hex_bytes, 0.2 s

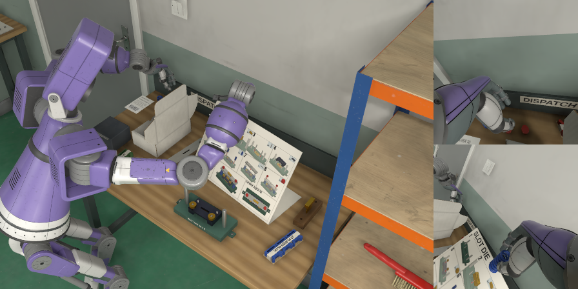R 82 1039 1356, 4 97 24, 16 -24 96, 21, tips 15 27 124, 24 62 125, 6 64 125, -10 44 56. L -208 1225 1745, 42 90 -16, -19 -8 -98, 29, tips 15 -25 125, 24 -69 125, 6 -69 125, -10 -40 66. Base. Camera 1398, 0 67 74, 100 1 0

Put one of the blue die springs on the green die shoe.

800800800800800800F07800800800800800800800800800800800800800800800800800800B4B80080080080080080080080080080080080080086F7D8
